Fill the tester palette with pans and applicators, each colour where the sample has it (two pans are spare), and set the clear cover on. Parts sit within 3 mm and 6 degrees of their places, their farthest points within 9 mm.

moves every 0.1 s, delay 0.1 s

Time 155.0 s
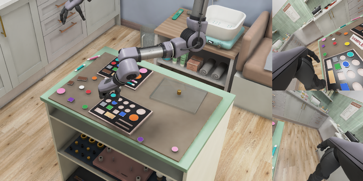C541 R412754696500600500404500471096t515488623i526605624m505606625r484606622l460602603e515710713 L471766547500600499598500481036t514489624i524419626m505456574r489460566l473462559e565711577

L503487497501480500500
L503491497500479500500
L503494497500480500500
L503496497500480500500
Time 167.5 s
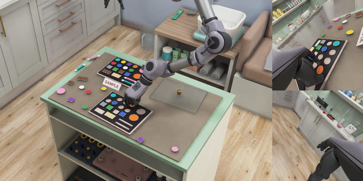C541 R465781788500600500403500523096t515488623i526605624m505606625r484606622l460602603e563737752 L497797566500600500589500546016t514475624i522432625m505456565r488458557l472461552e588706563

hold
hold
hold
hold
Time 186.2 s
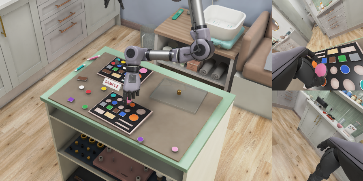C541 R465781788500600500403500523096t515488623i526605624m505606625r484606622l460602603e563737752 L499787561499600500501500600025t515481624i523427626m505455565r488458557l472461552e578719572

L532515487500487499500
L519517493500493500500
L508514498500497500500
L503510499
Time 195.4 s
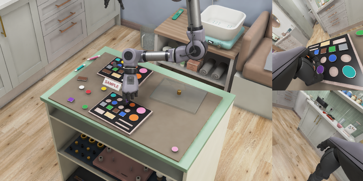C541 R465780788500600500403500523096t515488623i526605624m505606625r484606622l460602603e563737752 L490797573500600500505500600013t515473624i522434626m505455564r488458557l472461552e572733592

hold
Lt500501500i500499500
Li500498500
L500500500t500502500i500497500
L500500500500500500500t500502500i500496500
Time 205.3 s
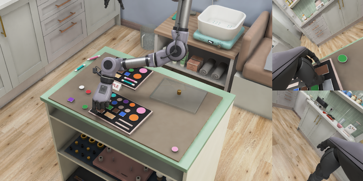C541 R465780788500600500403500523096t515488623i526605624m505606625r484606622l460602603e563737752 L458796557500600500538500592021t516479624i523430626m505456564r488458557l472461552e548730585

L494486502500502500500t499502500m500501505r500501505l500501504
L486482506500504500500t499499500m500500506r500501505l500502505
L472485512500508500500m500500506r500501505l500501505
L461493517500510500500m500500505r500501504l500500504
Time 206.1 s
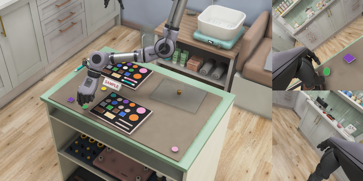C541 R465780788500600500403500523096t515488623i526605624m505606625r484606622l460602603e563737752 L439793565500600500553499585022t515479624i523428626m505456574r489460566l473462559e534731594

L499510501
L500505500
hold
L500501500
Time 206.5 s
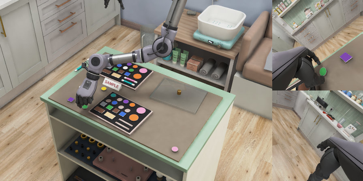C541 R465781788500600500403500523096t515488623i526605624m505606625r484606622l460602603e563737752 L439796566500600500554500584022t515479624i523428626m505456574r489460566l473462559e533732595

L500501500500501500500
hold
hold
L500503500
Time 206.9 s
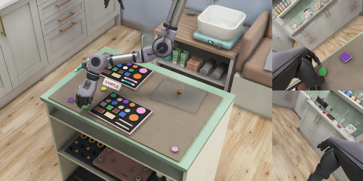C541 R465781788500600500403500523096t515488623i526605624m505606625r484606622l460602603e563737752 L439796566500600500554500584022t515479624i523428626m505456574r489460566l473462559e533732595

L501506500
L501509500
L500509500t500499500i500502500
L499508500t500495500i500506500
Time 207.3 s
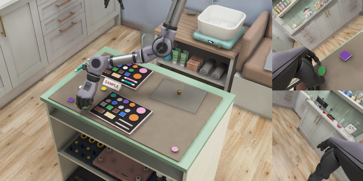C541 R465781788500600500403500523096t515488623i526605624m505606625r484606622l460602603e563737752 L439799566500600500554500584021t515479624i523429626m505456574r489460566l473462559e532732596

L500505500
L500503500t500496500i500506500
Lt500496500i500506500
Lt500496500i500501500
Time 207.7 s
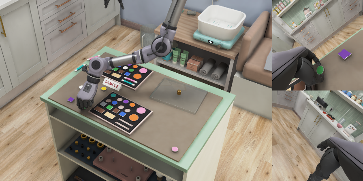C541 R465781788500600500403500523096t515488623i526605624m505606625r484606622l460602603e563737752 L439800566500600500554500584014t515474624i522435626m505456574r489460566l473462559e532732597

Lt500497499i500504498
Lt501494498i500508497m500500497r500500497l500500498
hold
L500497500t501493499m500500497r500500497l500500497
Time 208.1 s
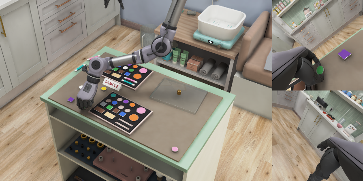C541 R465781788500600500403500523096t515488623i526605624m505606625r484606622l460602603e563737752 L439800566500600500554500584013t515474624i522436625m505456571r489460563l473462558e532732597

L501492500m500500497r500500497
L505483499500501500500m500500497l500500498
L512477497500503500500m500500497r500500497l500500498
L527476495500507500500
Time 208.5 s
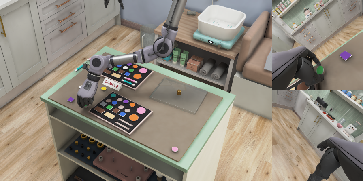C541 R465780788500600500403500523096t515488623i526605624m505606625r484606622l460602603e563737752 L441794565500600500556500583013t515474624i522436625m505456568r489460560l473462555e536732593

L542479492500512500500m500500497r500499498l500499498
L554485491500515500500
L558491491500517500500
L558497491500517500500m500499499r500499499l500499499
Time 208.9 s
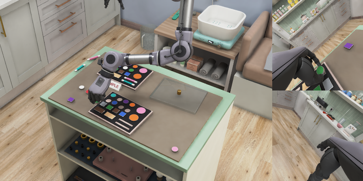C541 R465781788500600500403500523096t515488623i526605624m505606625r484606622l460602603e563737752 L461788562499600499571501571013t515474624i522436625m505456565r488459558l473461553e559724574

L557500491501517500500
L556503491501517499500
L553507492501516499500
L542512494501512500500
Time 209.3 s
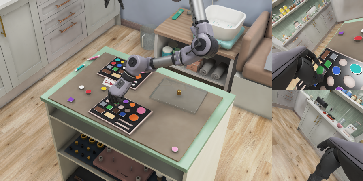C541 R465781788500600500403500523096t515488623i526605624m505606625r484606622l460602603e563737752 L483789559500600499585501552013t515474624i522436625m505455564r488458557l472460552e576702556

L529516497501508500500
L514514498
L504511499
L500506499
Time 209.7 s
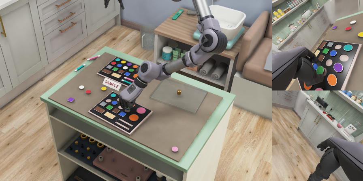C541 R465780788500600500403500523096t515488623i526605624m505606625r484606622l460602603e563737752 L491794558500600500589500546013t515474624i522436625m505455564r488458557l472460552e580701557

L500504500
hold
L500501500
hold
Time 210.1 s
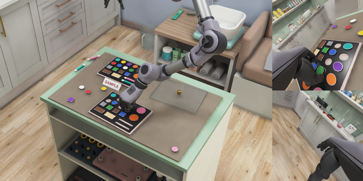C541 R465781788500600500403500523096t515488623i526605624m505606625r484606622l460602603e563737752 L491795558500600500589500546013t515474624i522436625m505455564r488458557l472460552e581702558

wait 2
L499501500501501498500t502492498
L498502500502501497500
L498503500
L500504500t501495499i499505499
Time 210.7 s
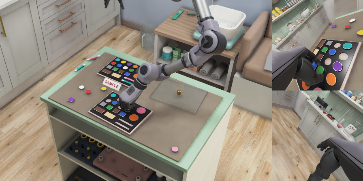C541 R465781788500600500403500523096t515488623i526605624m505606625r484606622l460602603e563737752 L491796558502600502589497545013t515473624i522436625m505455564r488458557l472460552e580703557

Lt500498500i500502500
L500502500t500501500i500500499
Li500499500
Lt500501500
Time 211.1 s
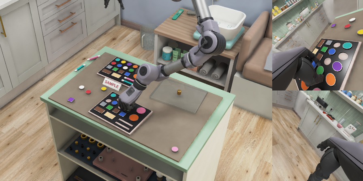C541 R465781788500600500403500523096t515488623i526605624m505606625r484606622l460602603e563737752 L491797558502600502589497545015t515476624i522436625m505455564r488458557l472460552e580704558

L500500500i500498501
Lt500501500i500496501
L500500500i500496500
Li500495500
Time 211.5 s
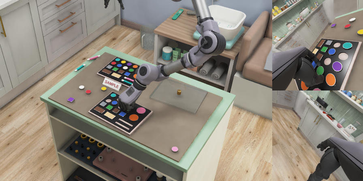C541 R465781788500600500403500523096t515488623i526605624m505606625r484606622l460602603e563737752 L491797558502600502589497545016t514477625i522435625m505455564r488458557l472460552e580703558

hold
Li500497500
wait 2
Li500500501
hold
L500499500
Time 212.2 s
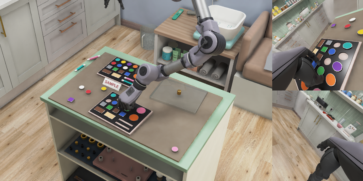C541 R465781788500600500403500523096t515488623i526605624m505606625r484606622l460602603e563737752 L491796558502600502589497545018t514477624i522431626m505455564r488458557l472460552e580703558

L501495500i500501500
L499490501t500501500i500499500m500500501r500500501l500500501
L491483507t500502500i500498500m500501505r500501504l500501504
L481478515500501500500m500500506r500502506l500501504
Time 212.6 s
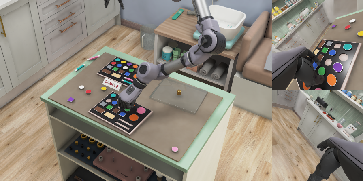C541 R465781788500600500403500523096t515488623i526605624m505606625r484606622l460602603e563737752 L490793559502600502589497545020t514478624i522430626m505456566r488458559l473461554e578700555

L469481524500503500500i500498500m500500506r500501505l500501504
L459487530500504500500m500501505r500501504l500501503
L454493535500504501500t501500500l500501503
L452496536499504501500r500500502
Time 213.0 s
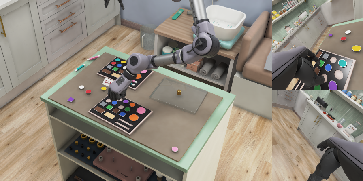C541 R465781788500600500403500523096t515488623i526605624m505606625r484606622l460602603e563737751 L474787570502600502591498541021t515479624i523428626m505457573r489460565l473462559e572712562

L453499535499504501500m500500501r500500501
L452500537500504501500
L453500536500504501500
L453500536499504501500
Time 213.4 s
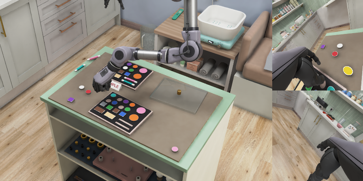C541 R465780788500600500403500523096t515488623i526605624m505606625r484606622l460602603e563737751 L455786585501600501593499536021t515478624i523428626m505457574r489460566l473462559e559730583

L453502535499504501500
L454504535499503501500
L458510531499503500500
L464516527500503500500
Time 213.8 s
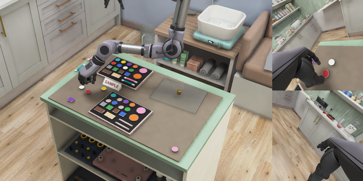C541 R465780788500600500403500523096t515488623i526605624m505606625r484606622l460602603e563737751 L436788598501600500595499531021t515478624i523428626m505457574r489460566l473462559e541736603

L477518517500502501500
L490517508
L499512501
L500508499
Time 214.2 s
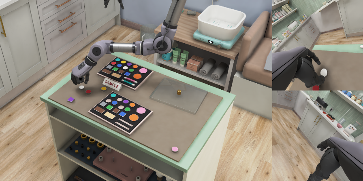C541 R465781788500600500403500523096t515488623i526605624m505606625r484606622l460602603e563737752 L430795603500600500596500530021t515478624i523428626m505457574r489460566l473462559e534736610

hold
hold
L501500500
hold
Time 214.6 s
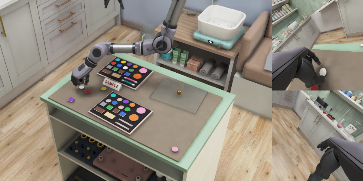C541 R465781788500600500403500523096t515488623i526605624m505606625r484606622l460602603e563737752 L430796603500600500595500530021t515478624i523428626m505457574r489460566l473462559e534736610

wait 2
L501503499
L501507499
L501510500
L500510500t500498500i500503500
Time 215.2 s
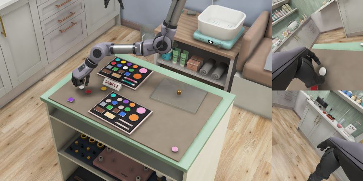C541 R465781788500600500403500523096t515488623i526605624m505606625r484606622l460602603e563737752 L430798603500600500595500530021t515478624i523428626m505457574r489460566l473462559e534736611

L501508500t500495500i500506500
L500505500
L500503500t500495500i500506500
Lt500496500i500506500
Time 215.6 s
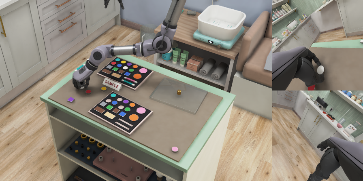C541 R465781788500600500403500523096t515488623i526605624m505606625r484606622l460602603e563737752 L430800603500600500595500530014t515474624i522434626m505457574r489460566l473462559e533736611

Lt500499499i500503499
Lt500494499i499506498m500500498r500500499l500500499
Lt501492498i500507497m500500497r500500497l500500497
Li499507498m500500497
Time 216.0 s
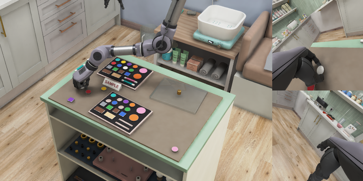C541 R465781788500600500403500523096t515488623i526605624m505606625r484606622l460602603e563737752 L430801603500600500595500530012t515474624i522436626m505457572r489460565l473462558e533736611

L500496500t501492498i499507498m500500497r500500497l500500497
L501492500m500500497r500500497l500500498
L504484497i499508498m500500497l500500498
L510478492m500500497r500500497l500499498
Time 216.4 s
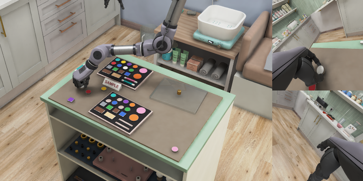C541 R465780788500600500403500523096t515488623i526605624m505606625r484606622l460602603e563737752 L431797603500600500595500530012t514473624i522436626m505457569r489460561l473462555e535736610

L522475482
L534477473t502493499m500500497r500499498l500499498
L543484467
L547490465
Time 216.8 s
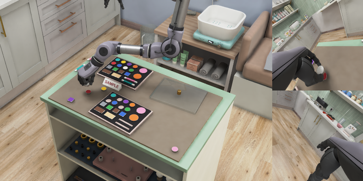C541 R465781788500600500403500523096t515488623i526605624m505606625r484606622l460602603e563737752 L445788591499600500595501530012t515473624i522436626m505457565r488459558l473461552e548735596

L548496465m500499499r500499499l500499499
L548498464
L547500464
L546501464
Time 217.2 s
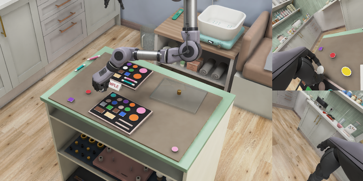C541 R465781788500600500403500523096t515488623i526605624m505606625r484606622l460602603e563737752 L463787579499600500595501530013t515474624i522436626m505456564r488458557l472460552e566723573

L545504466
L544508467
L534513475
L523517483
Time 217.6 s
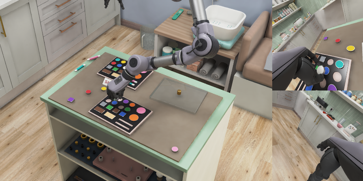C541 R465781788500600500403500523096t515488623i526605624m505606625r484606622l460602603e563737752 L480790566500600500596500530013t515474624i522436626m505456564r488458557l472460552e575705558

L512516492
L504511497
L500506499
L499503500
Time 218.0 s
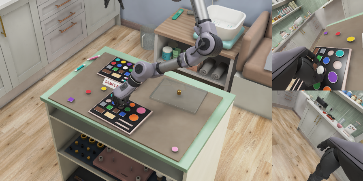C541 R465780788500600500403500523096t515488623i526605624m505606625r484606622l460602603e563737752 L483795564500600500595500530013t515474624i522436626m505456564r488458557l472460552e577707560

L500502500
hold
hold
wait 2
L500501499500500501500
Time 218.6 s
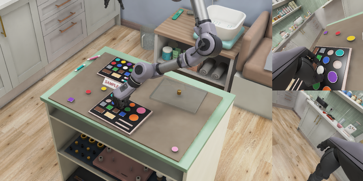C541 R465781788500600500403500523096t515488623i526605624m505606625r484606622l460602603e563737752 L483795564500600500595500530013t515474624i522436626m505456564r488458557l472460552e577708560

L500502499500500503500
L500503499
L500504500t501494499i500505499
L500504500t500498500i500502500
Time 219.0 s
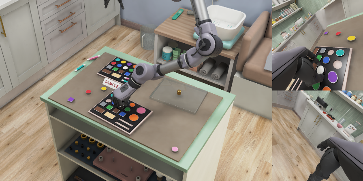C541 R465781788500600500403500523096t515488623i526605624m505606625r484606622l460602603e563737752 L483796563497600500595503530013t515474624i522436626m505456564r488458557l472460552e578709562

Lt500501500i500500499
Li500500499
L501501500t500502500i500499500
hold
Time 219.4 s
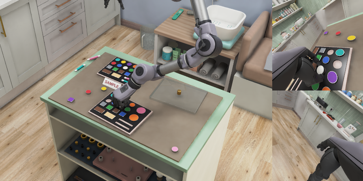C541 R465781788500600500403500523096t515488623i526605624m505606625r484606622l460602603e563737752 L483797563497600500595503530014t515474624i522434625m505456564r488458557l472460552e578709562

L501500500t500504500i500498500
Lt500505500i500498500
Lt500505500
Lt500502500
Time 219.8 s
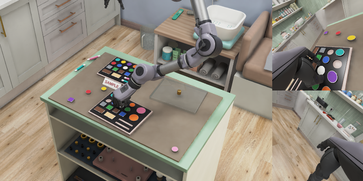C541 R465781788500600500403500523096t515488623i526605624m505606625r484606622l460602603e563737752 L483796563497600500595503530019t515478624i522432626m505456564r488458557l472460552e578709562

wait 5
Lt501499500
hold
L500498500
L500494500
L496489502500502500500t499502500i500497500m500501503r500501503l500501502
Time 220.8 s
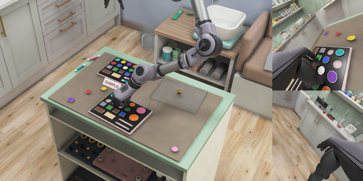C541 R465780788500600500403500523096t515488623i526605624m505606625r484606622l460602603e563737752 L483796563497600500595503530020t516478624i522431626m505456564r488458557l472460552e578708561

L490483507500505500500t499501500m500500506r500501505l500501504
L480481514500509500500m500501507r500501506l500501505
L470485521500514500500m500500506r500501505l500501505
L461490527500517499500m500500504
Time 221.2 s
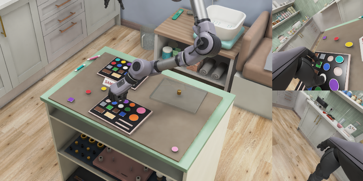C541 R465781788500600500403500523096t515488623i526605624m505606625r484606622l460602603e563737752 L476789568497600500598503518021t515479624i523429626m505457572r489460564l473462557e573706558

L458494530499518499500r500500502l500501502
L458498530499519499500
L459500529499520499500m500500501l500500501
L458500530500520499500
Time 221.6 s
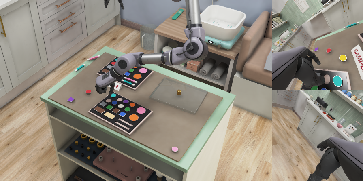C541 R465781788500600500403500523096t515488623i526605624m505606625r484606622l460602603e563737751 L456788582499600500599501488022t515479624i523429626m505457574r489460566l473462559e561719568

L459502529500519499500
L461506528500518500500
L465511524499516500500
L475514518499512500500
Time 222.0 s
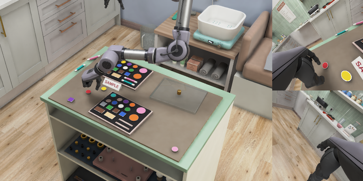C541 R465780788500600500403500523096t515488623i526605624m505606625r484606622l460602603e563737751 L442790591500600500594500467022t515479624i523429626m505457574r489460566l473462560e545727581

L486515510500507500500
L496513503500503500500
L500509500
L500505500
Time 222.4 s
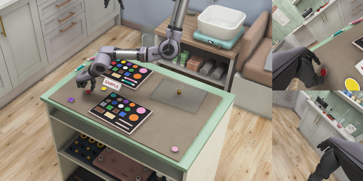C541 R465781788500600500403500523096t515488623i526605624m505606625r484606622l460602603e563737752 L439795594500600500592500461022t515479624i523429626m505457574r489460566l473462560e539729586

L500502500
hold
hold
hold
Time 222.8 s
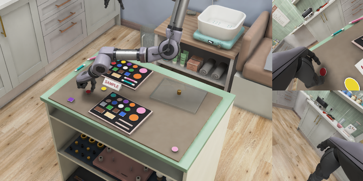C541 R465781788500600500403500523096t515488623i526605624m505606625r484606622l460602603e563737752 L439796594500600500592500461022t515479624i523429626m505457574r489460566l473462560e539730587

hold
L500503499
L501506499
L501509500
L501510500t501498500i500503500
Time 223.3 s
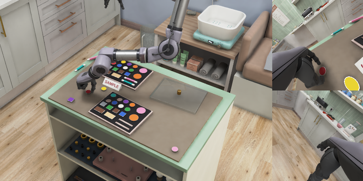C541 R465781788500600500403500523096t515488623i526605624m505606625r484606622l460602603e563737752 L439798594500600500592500461022t515479624i523429626m505457574r489460566l473462560e539730587

L500508500t500495500i499506500
L499505500i499506500
Lt500496500i499507500
L500501500t500496500i499507499
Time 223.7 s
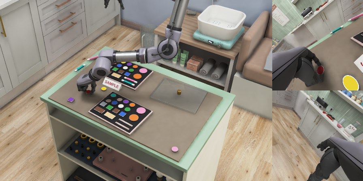C541 R465780788500600500403500523096t515488623i526605624m505606625r484606622l460602603e563737752 L439800594500600500592500461014t515475624i522435626m505457574r489460566l473462560e538730589

Lt501499500i500503499
Lt501494499i500506498m500500498r500500499l500500499
Lt501492498i499507497m500500497r500500497l500500497
Lt501491498i500508498m500500497
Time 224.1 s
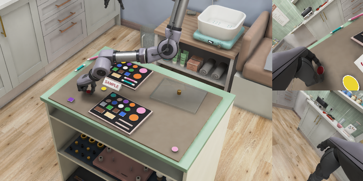C541 R465781788500600500403500523096t515488623i526605624m505606625r484606622l460602603e563737752 L439800594500600500592500461013t515474624i522437626m505456573r489460564l473462558e538730589

L500497500m500500497r500500497l500500498
L501492499t501493498m500500497r500500497l500500498
L503484497500501500500m500500497l500500498
L507477494500504500500m500500497r500500497l500500498
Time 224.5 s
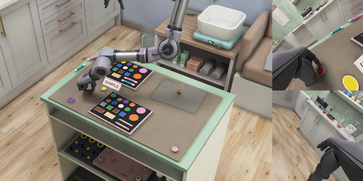C541 R465780788500600500403500523096t515488623i526605624m505606625r484606622l460602603e563737752 L440797594500600500592500461012t514474624i522437626m505456569r489460561l473462555e540730587

L518476487500510500500
L528479481500516500500m500500497r500499498l500499498
L534487477500519499500
L535494476501520499500
